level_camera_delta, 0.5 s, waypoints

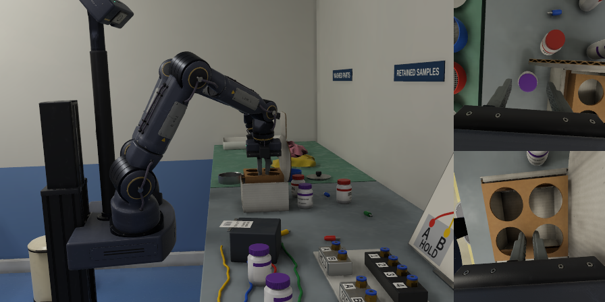R 110 317 1487, 0 98 20, 100 0 1, 12. L 140 298 1664, 31 95 1, 1 0 -100, 62. Base. Camera 429, -1 15 99, 100 4 0

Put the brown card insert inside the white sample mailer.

R500576500500500500498 L499547502500500500500 B500500500
